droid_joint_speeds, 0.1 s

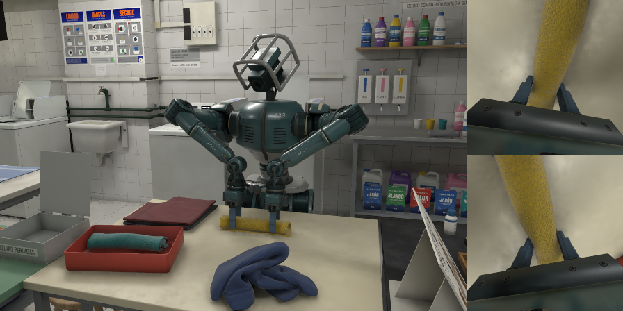R joints 107 12 -129 106 90 -53 2, 411 -40 842, 13 -1 -99, 99 -1 13, 47. L joints 106 25 -128 113 84 -55 -2, 409 102 840, 12 0 -99, -99 -1 -12, 47. Torso joints 373. Base. Camera 1731 385 1397, -93 -30 -22, -30 95 -2

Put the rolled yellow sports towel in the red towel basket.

[-0.03, 0.00, -0.02, 0.01, -0.04, 0.03, 0.02, 0.66, -0.06, 0.01, 0.03, -0.02, -0.04, -0.01, 0.01, 0.67, 0.004, 0.000, 0.000, 0.00]
